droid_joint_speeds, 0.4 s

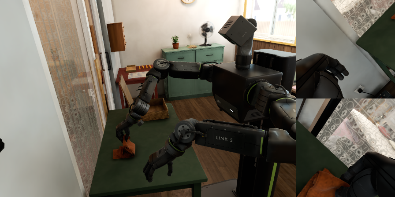R joints 103 19 -123 84 59 -52 88, 644 -81 86, 7 -1 -100, 99 -9 7, 3, tips 12 27 105, 18 43 106, 3 43 106, -11 39 102, -23 40 92. L joints 101 68 -102 112 71 -56 39, 535 274 161, 0 -1 -100, -98 21 0, 50, tips 12 -8 104, 18 -71 106, 3 -70 105, -11 -71 102, -23 -73 92. Torso joints 651. Base. Camera 629 774 655, -15 -91 -38, -98 19 -9

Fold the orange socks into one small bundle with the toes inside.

[-0.23, -0.13, -0.01, -0.45, 0.05, 0.23, -0.25, 1.00, 0.000, 0.000, 0.000, 0.000, 0.000, 0.000, 0.000, 0.000, 0.000, 0.000, 0.000, 0.000, 0.000, 0.000, 0.000, 0.01, 0.00, 0.00, 0.00, 0.00, -0.01, 0.00, 0.38, 0.000, 0.000, 0.000, 0.000, 0.000, 0.000, 0.000, 0.000, 0.000, 0.000, 0.000, 0.000, 0.000, 0.000, 0.000, -0.002, 0.000, 0.000, 0.000]
